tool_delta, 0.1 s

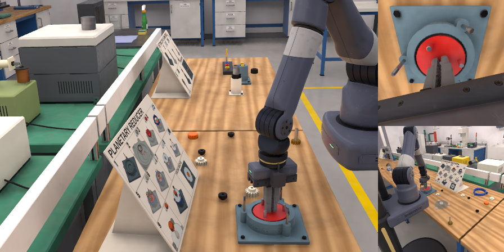R 188 600 982, 0 100 0, 97 0 23, 5. Base. Camera 655, -1 36 93, 100 3 0

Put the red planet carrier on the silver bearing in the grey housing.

R500500500500500500514 B500500500
